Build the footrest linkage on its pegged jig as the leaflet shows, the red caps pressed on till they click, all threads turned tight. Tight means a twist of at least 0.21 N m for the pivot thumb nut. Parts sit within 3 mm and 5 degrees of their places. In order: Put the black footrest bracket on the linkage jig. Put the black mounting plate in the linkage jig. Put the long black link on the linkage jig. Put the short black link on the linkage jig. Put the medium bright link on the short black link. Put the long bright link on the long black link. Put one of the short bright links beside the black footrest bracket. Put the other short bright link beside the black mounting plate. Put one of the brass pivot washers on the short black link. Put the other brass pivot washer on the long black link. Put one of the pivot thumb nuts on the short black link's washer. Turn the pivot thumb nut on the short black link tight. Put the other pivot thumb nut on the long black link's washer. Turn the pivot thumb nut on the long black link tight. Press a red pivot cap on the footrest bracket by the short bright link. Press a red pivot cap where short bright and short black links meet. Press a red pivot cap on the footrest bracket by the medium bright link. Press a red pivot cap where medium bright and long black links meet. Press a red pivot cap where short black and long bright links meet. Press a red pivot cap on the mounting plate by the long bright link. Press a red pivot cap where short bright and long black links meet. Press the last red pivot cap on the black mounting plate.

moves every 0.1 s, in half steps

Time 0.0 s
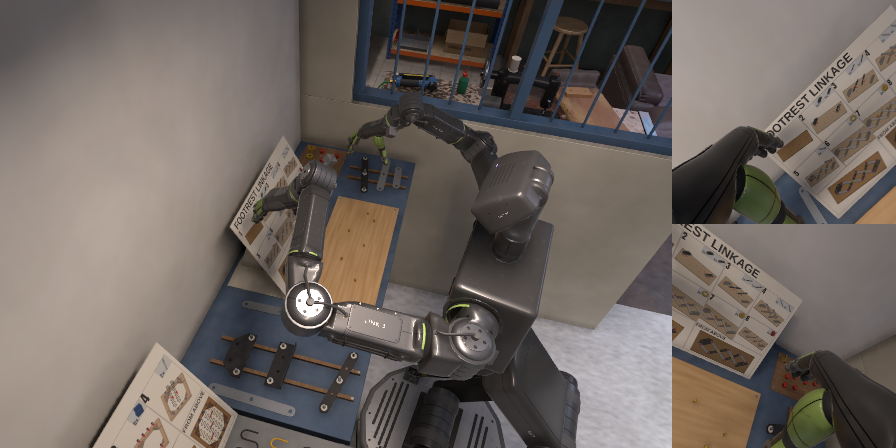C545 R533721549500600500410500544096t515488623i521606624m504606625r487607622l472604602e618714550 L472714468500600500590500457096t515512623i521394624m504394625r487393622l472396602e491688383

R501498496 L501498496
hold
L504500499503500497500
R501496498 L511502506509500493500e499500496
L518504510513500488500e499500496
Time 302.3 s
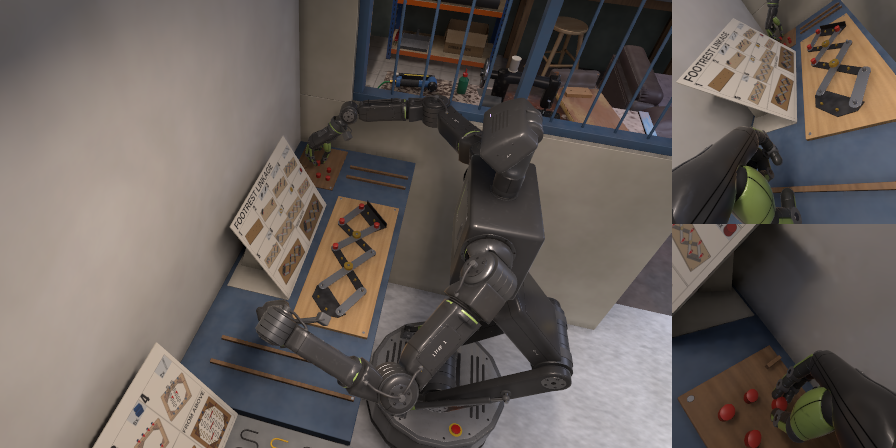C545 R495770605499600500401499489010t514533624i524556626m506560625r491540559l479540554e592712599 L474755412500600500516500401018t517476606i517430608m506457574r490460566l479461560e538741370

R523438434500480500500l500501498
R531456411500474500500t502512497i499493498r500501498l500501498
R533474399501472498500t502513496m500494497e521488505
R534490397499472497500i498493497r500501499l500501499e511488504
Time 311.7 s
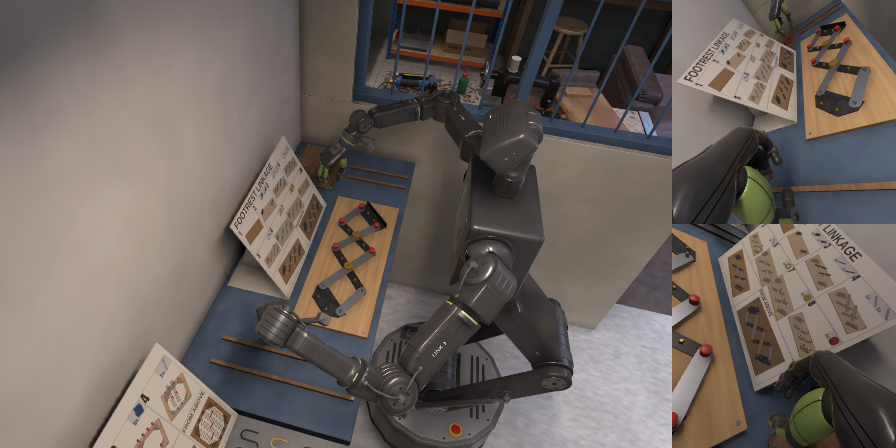C545 R506762571500600500410500456024t515527624i524566625m506567625r490540566l479539560e599708601 L474755412500600500516500401018t517476606i517430608m506457574r490460566l479461560e538742370

R464498602500532500500e490494499
R463498599500532500500
R462500595501532503500
R469516582502530501500
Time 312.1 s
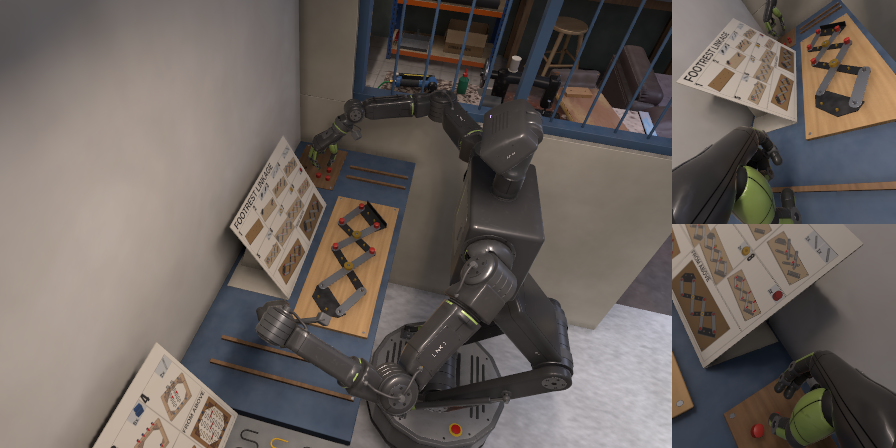C545 R498763592500600500402500479024t515527624i524566625m506567625r490540566l479539560e597708601 L474755412500600500516500401018t517476606i517430608m506457574r490460566l479461560e538742370

R477530564502526501500
R487540536502520501500
R495538513502514501500
R499522502
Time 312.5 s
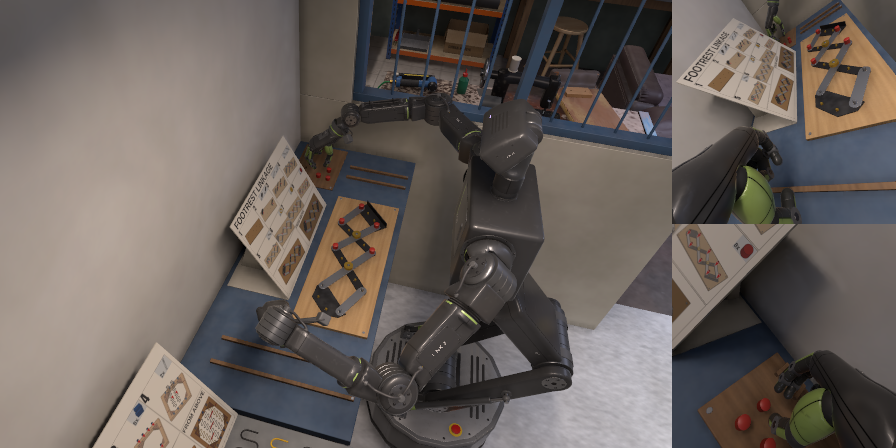C545 R496771599500600500400500492024t515527624i524566625m506567625r490540566l479539560e594710600 L474755412500600500516500401018t517476606i517430608m506457574r490460566l479461560e538742370

hold
hold
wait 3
R503498497
hold
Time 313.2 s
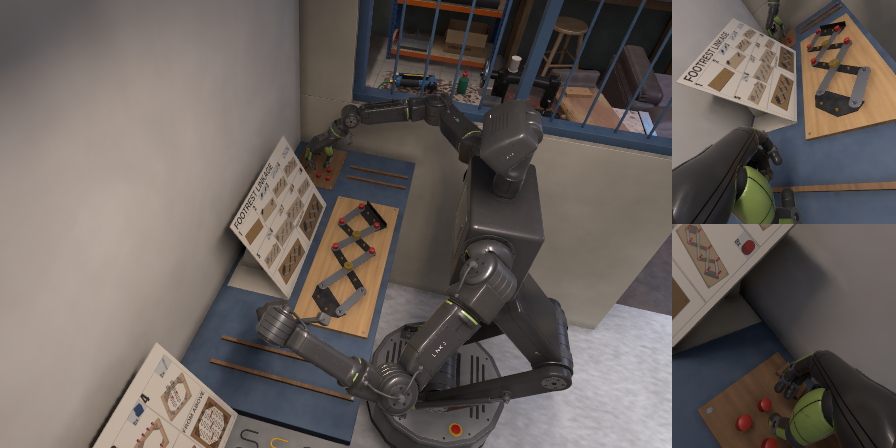C545 R496771599500600500400500492024t515527624i524566625m506567625r490540566l479539560e594710600 L474755412500600500516500401018t517476606i517430608m506457574r490460566l479461560e538742370

hold
hold
R499510496
R497524490
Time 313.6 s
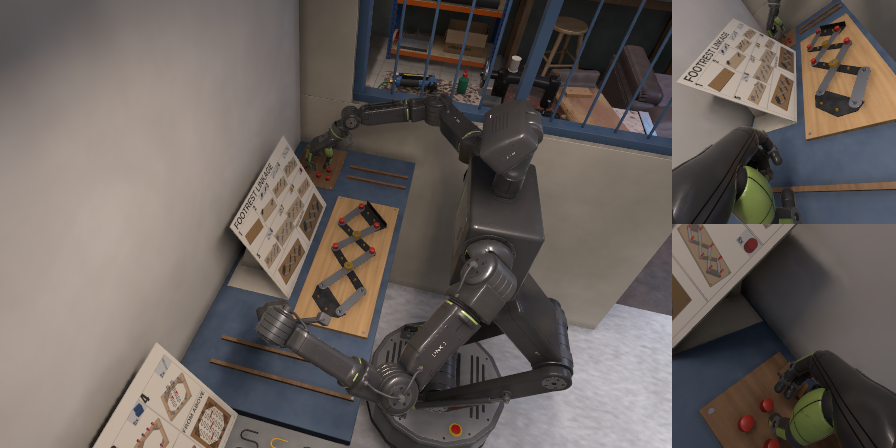C545 R496773598500600500400500492024t515527624i524566625m506567625r490540566l479539560e594711600 L475755412500600500516500401018t517476606i517430608m506457574r490460566l479461560e538742370

R496530492
R499528496
R503520499
R503514499
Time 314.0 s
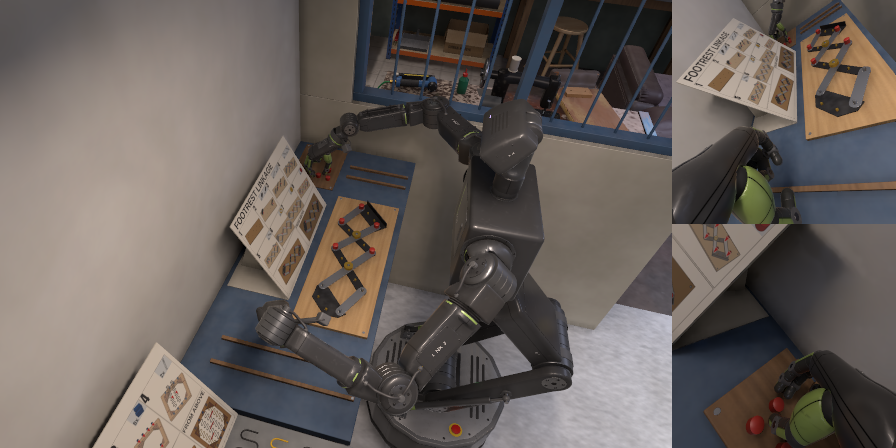C545 R495779598500600500400500492024t515527624i524566625m506567625r490540566l479539560e592713599 L474755412500600500516500401018t517476606i517430608m506457574r490460566l479461560e538742370

hold
hold
hold
Rt500504500i500495500m500495500
hold
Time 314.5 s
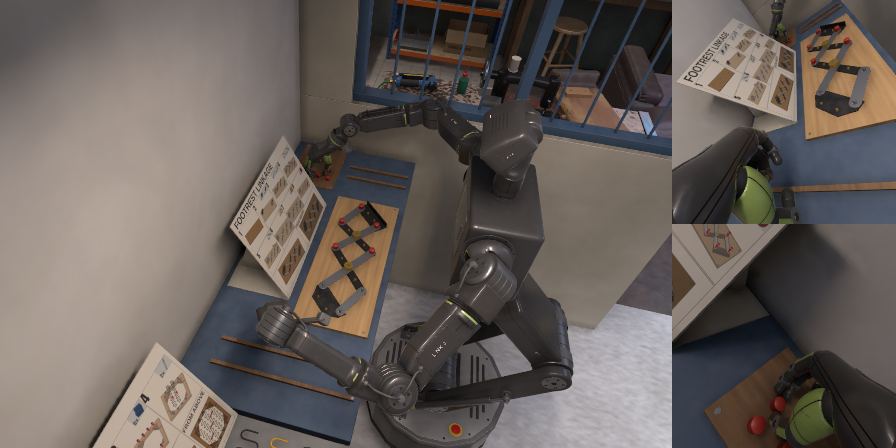C545 R495779598500600500400500492020t515529624i524564625m506564625r490540566l479539560e592713599 L474755412500600500516500401018t517476606i517430608m506457574r490460566l479461560e538742370

Ri500495500m500495500
Rt500503500i500495500m500495500
Rt500503500i500495500m500495500
Rt500501500i500495500m500495500
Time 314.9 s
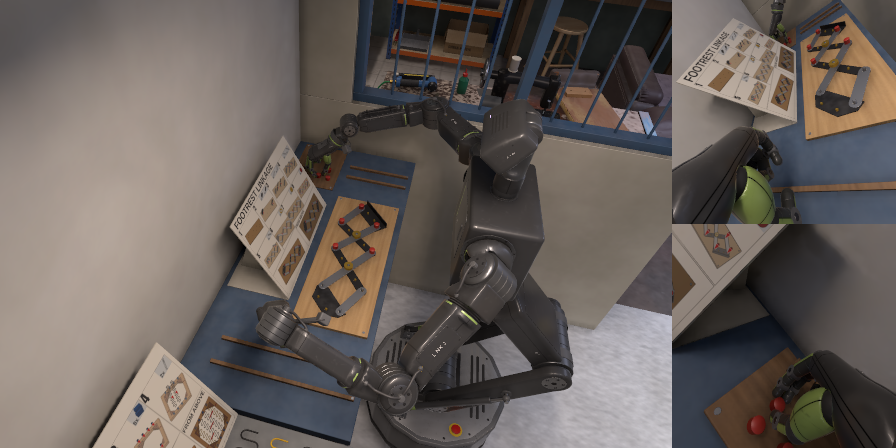C545 R495779598500600500400500492013t515531624i524558626m506559626r490540566l479539560e592713599 L474755412500600500516500401018t517476606i517430608m506457574r490460566l479461560e538742370

Rt500502499i500499499m500499499
Rt501507498i499498499m500498498r500500499l500501498
Rt502513496i499496498m500496497r500500497l501500497
Rt501513496i499495498l501501497
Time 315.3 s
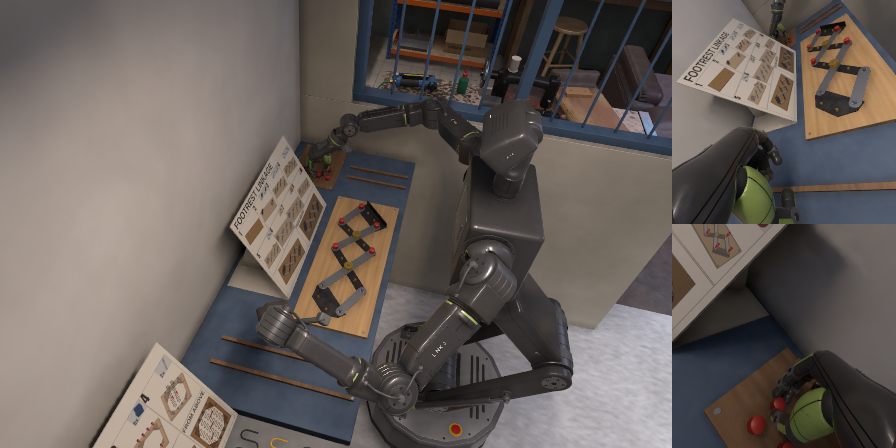C545 R495779598500600500400500492011t515533624i524558625m506559625r490540564l479539558e592713599 L474755412500600500516500401018t517476606i517430608m506457574r490460566l479461560e538742370

R503492499i499494498m500494498r500500497l501501497
R503482499t501511497r500500497
R503462497r500500497l500500498
R506438489r500500497l500500498e507472505
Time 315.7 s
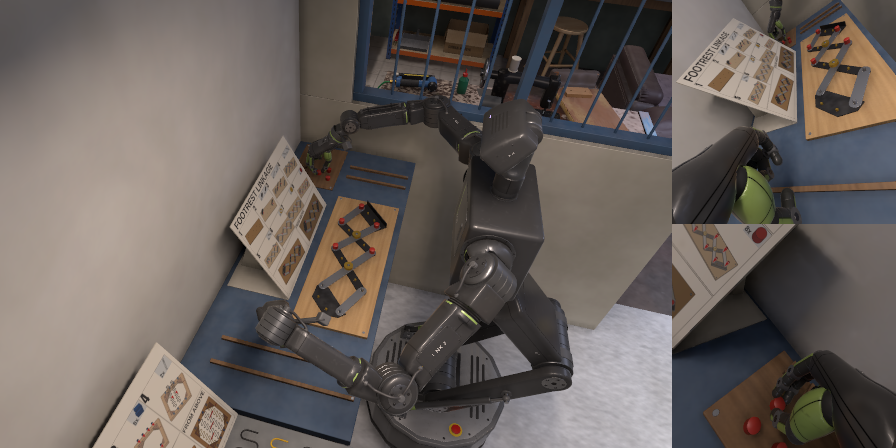C545 R495774597500600500400500492010t515533624i524558625m507558625r490540561l479540555e593712599 L474755412500600500516500401018t517476606i517430608m506457574r490460566l479461560e538742370

R512428470
R522434442r500501497l500501498
R531454418
R535472406
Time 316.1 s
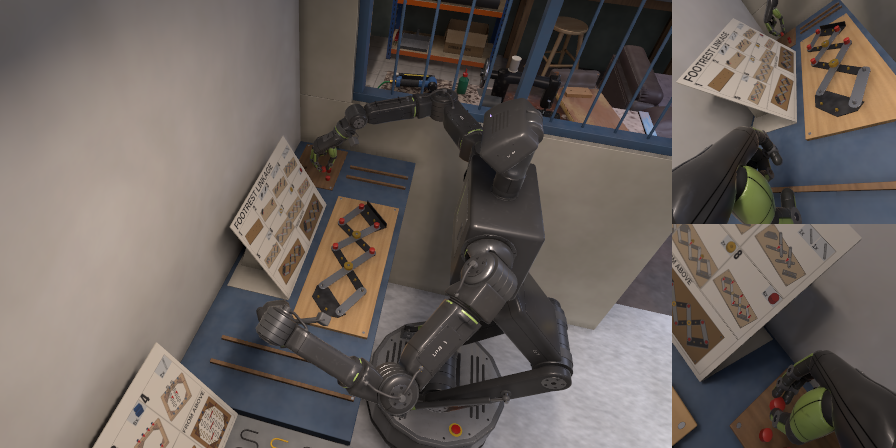C545 R500762584500600501400500492010t515533624i524558625m507558625r490541558l478541552e597707601 L475755412500600500516500401018t517476606i517430608m506457574r490460566l479461560e538741370

R536488403r500501498l500501498
R535496400
R531498399
R526498395r499502499
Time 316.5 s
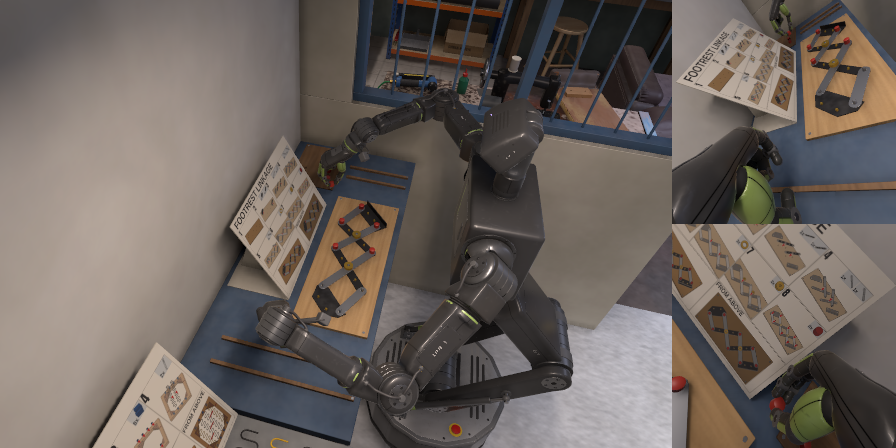C545 R507761562500600501400500492010t515533624i524558625m507558625r490542556l478542551e598707601 L475755412500600500516500401018t517476606i517430608m506457574r490460566l479461560e538741370

R518498394e459498490
R509498395e441496481
R501498394
R495500394
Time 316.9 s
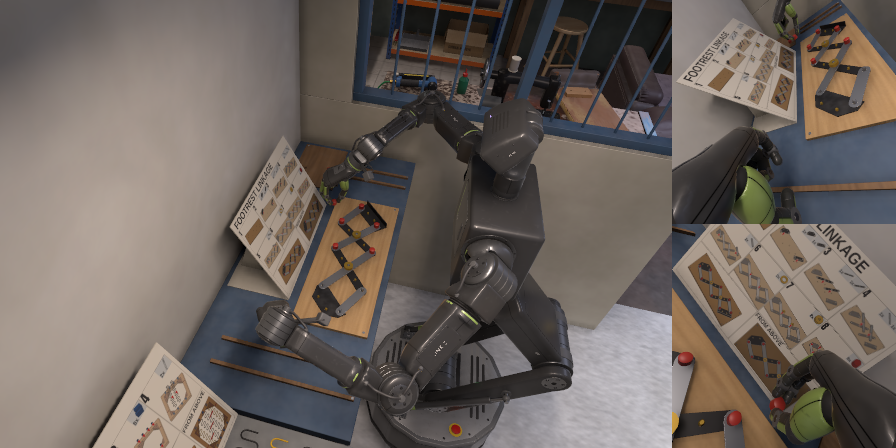C545 R507761539500600501400500492010t515533624i524558625m507558625r490543556l478542551e586707598 L474755412500600500516500401018t517476606i517430608m506457574r490460566l479461560e538741370

R492498396
R492498396
R492498396e415504445
R492498396e416502437
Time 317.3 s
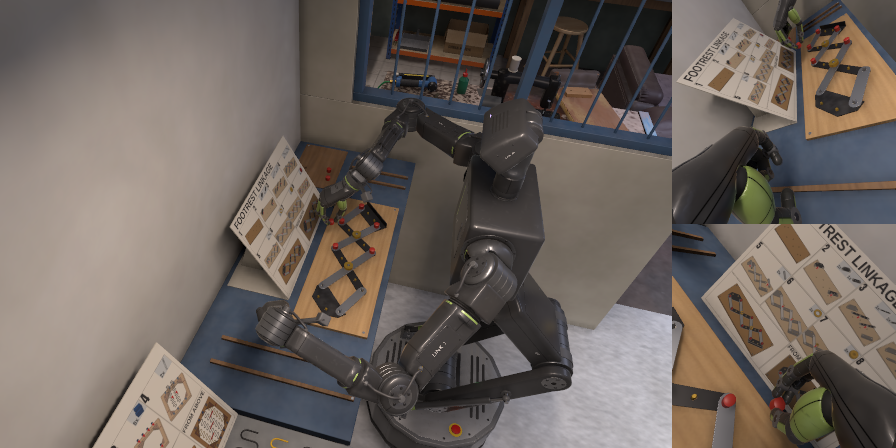C545 R505761517500600500400500492010t515533624i524558625m507558625r490543556l478542551e568709588 L474755412500600500516500401018t517476606i517430608m506457574r490460566l479461560e538741370

R492498396e419500429
R492500396
R492498396
R492496397
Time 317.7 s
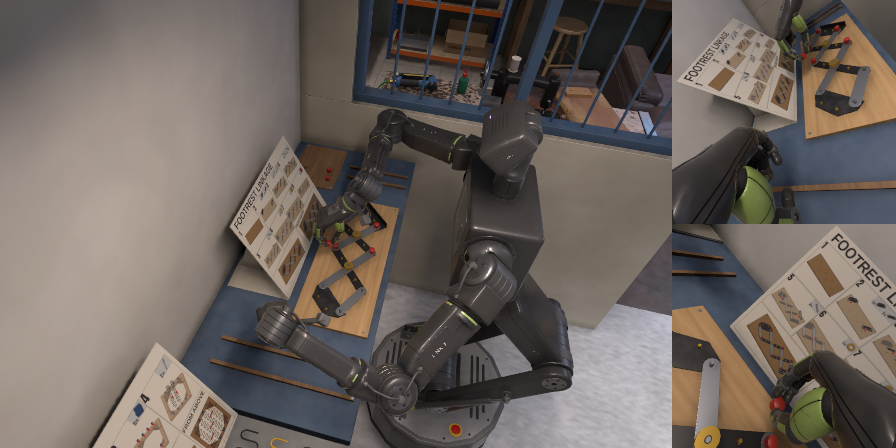C545 R502761494500600500400500492010t515533624i524558625m507558625r490543556l478542551e552709571 L474755412500600500516500401018t517476606i517430608m506457574r490460566l479461560e538742370

R492500397
R492502397e450502402
R492510408
R495528430
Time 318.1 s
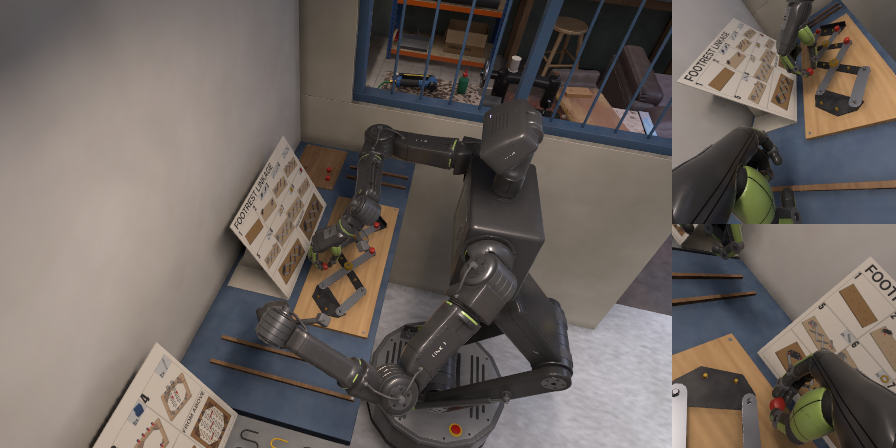C545 R500764473500600501400500492010t515533624i524558625m507558625r490543556l478542551e541711552 L474755412500600500516500401018t517476606i517430608m506457574r490460566l479461560e538741370

R498542457
R500540481
R501530496
hold
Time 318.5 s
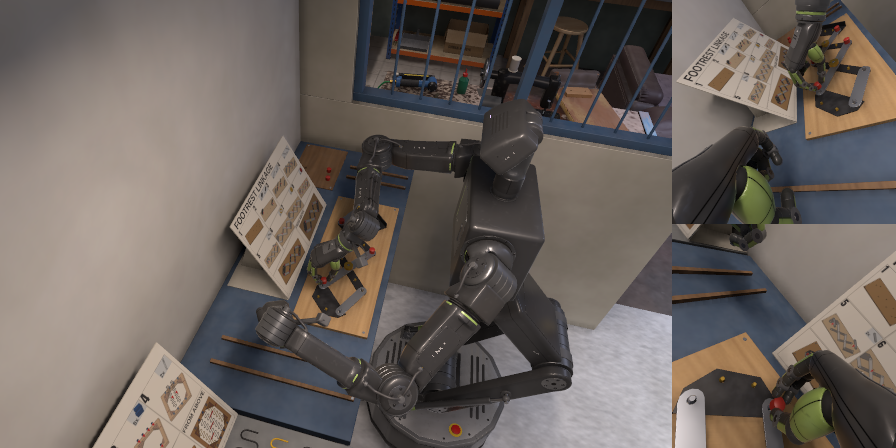C545 R500772469500600500400500492010t515533624i524558625m507558625r490543556l478542551e540716546 L474755412500600500516500401018t517476606i517430608m506457574r490460566l479461560e538742370

R502500501499500502500
hold
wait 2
Rt500510497
R503498503
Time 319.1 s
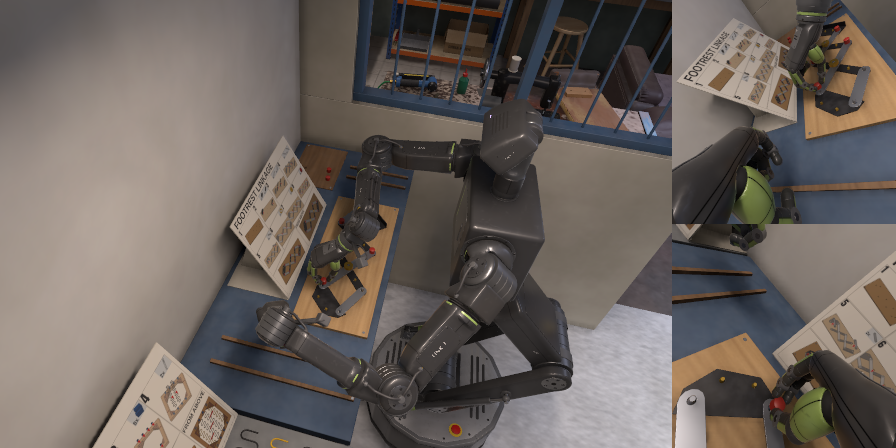C545 R499772469500600500400500492010t515533624i524558625m507558625r490543556l478542551e540716546 L474755412500600500516500401018t517476606i517430608m506457574r490460566l479461560e538741370

hold
R503498503
hold
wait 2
R501502503
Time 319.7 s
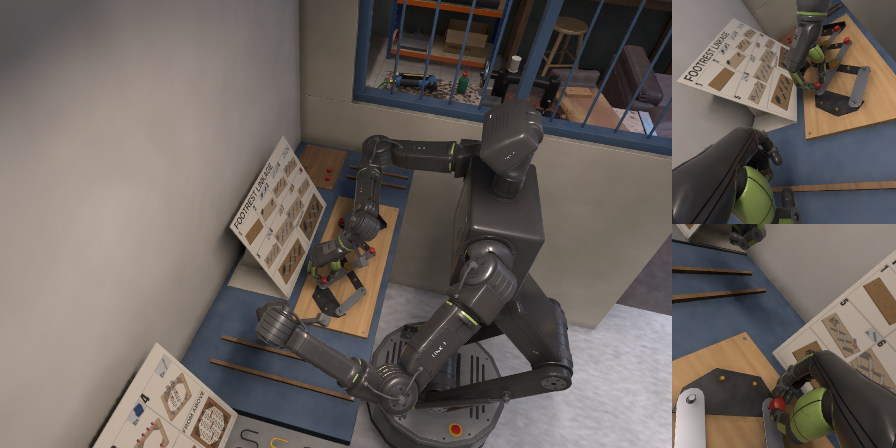C545 R500772469500600500400500492010t515533624i524558625m507558625r490543556l478542551e540717546 L474755412500600500516500401018t517476606i517430608m506457574r490460566l479461560e538741370

R499506502501500498500
R499508502
R502506501
R502506501
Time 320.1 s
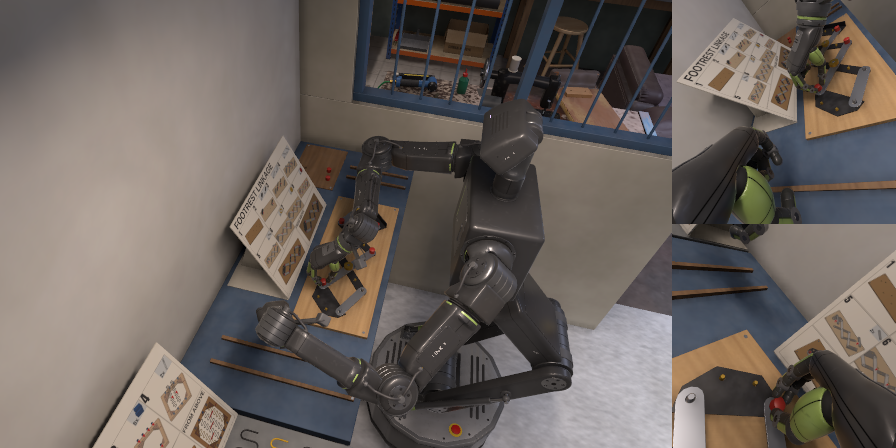C545 R499774469501600501400501492010t515533624i524558625m507558625r490543556l478542551e540717546 L474755412500600500516500401018t517476606i517430608m506457574r490460566l479461560e538741370

R502506501
R504506501
R503504503
R501502503
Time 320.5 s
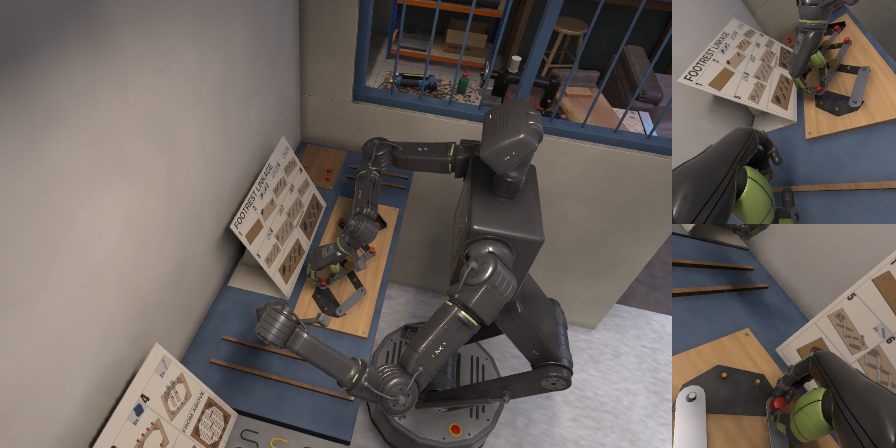C545 R499775469501600500400501492010t515533624i524558625m507559625r490543556l478542551e540718546 L474755412500600500516500401018t517476606i517430608m506457574r490460566l479461560e538741370

hold
hold
R504498501
Rt500513496i498493497m499493496
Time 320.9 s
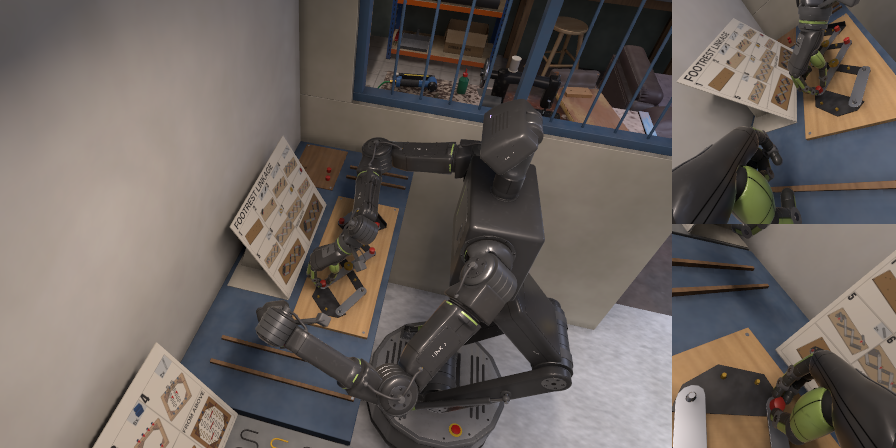C545 R499775469501600501400501492010t515533624i524558625m507559625r490543556l478542551e540719546 L474755412500600500516500401018t517476606i517430608m506457574r490460566l479461560e538741370

Rt501519494i498490497m499490495
R502500501t501520493i498490496m499489495
Ri498489496
R501502503
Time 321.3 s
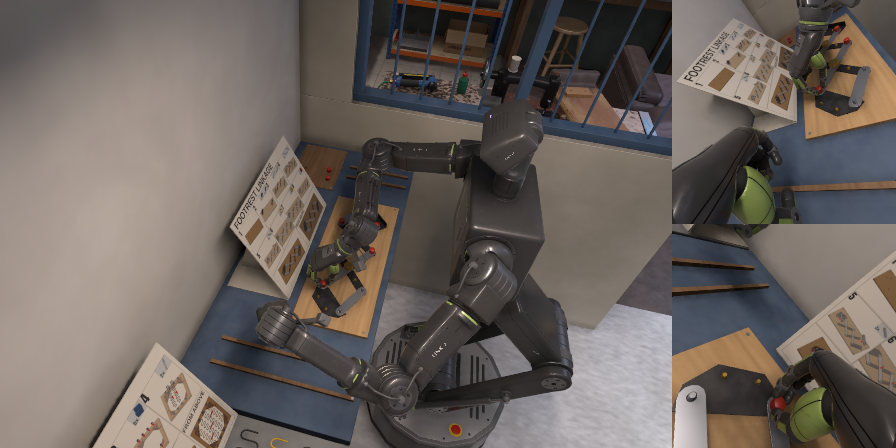C545 R499776469501600501400501492009t515534624i524557625m506558625r490543556l478542551e540719545 L474755412500600500516500401018t517476606i517430608m506457574r490460566l479461560e538741370

hold
R503504503e499496497
R501506503
R502506501
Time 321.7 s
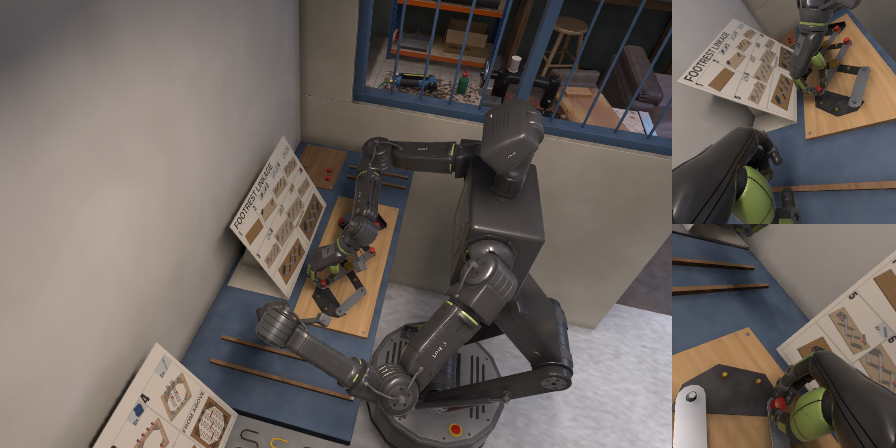C545 R499776469500600500400500492009t515533624i524557625m506557625r490543556l478542551e540718545 L475755412500600500516500401018t517476606i517430608m506457574r490460566l479461560e538741370

R504508501
R503510503
R501510503
R501510503
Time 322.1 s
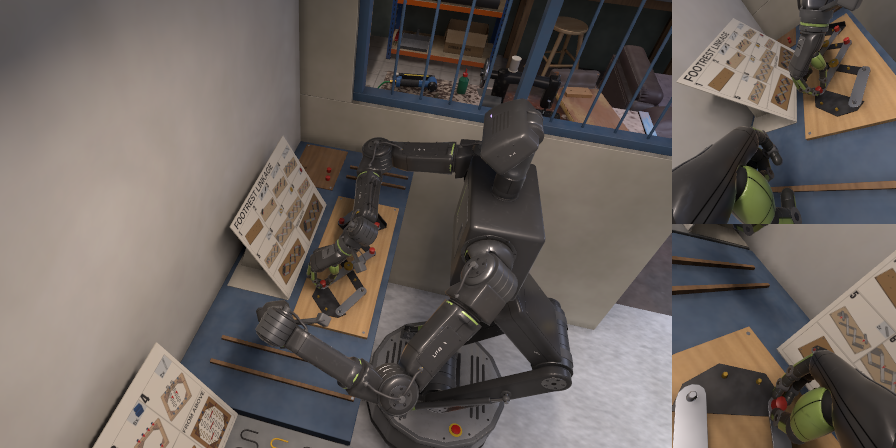C545 R499777469500600500400500492008t514534624i524556625m506557624r490543556l478542551e540719545 L475755412500600500516500401018t517476606i517430608m506457574r490460566l479461560e538741371

R503512503
hold
R503512503t503521492i497492497m500491496
R503514503
R501498503500500500500
hold
